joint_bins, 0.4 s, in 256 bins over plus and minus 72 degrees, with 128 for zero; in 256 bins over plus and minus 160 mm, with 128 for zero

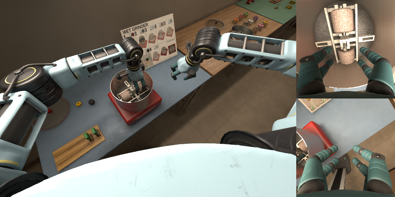R joints 92 68 -95 127 -107 78 -20, 448 -236 255, 30 0 -95, -16 -99 -5, 34, tips 18 -25 131, 19 25 131, -19 25 131, -19 -25 131. L joints 78 9 -89 78 -103 86 88, 485 -19 183, 3 0 -100, 94 33 3, 66, tips 19 41 131, 19 -41 131, -19 -41 131, -19 41 131. Torso joints 854. Base. Camera 118 -13 676, 48 -9 -88, -19 -98 0

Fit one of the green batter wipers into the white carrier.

128 128 128 128 128 128 128 79 128 128 128 128 128 128 128 128 128 128 128 128 129 129 129 129 128 129 128 142 128 123 128 128 133 128 128 133 128 128 123 128 128 128 128 128
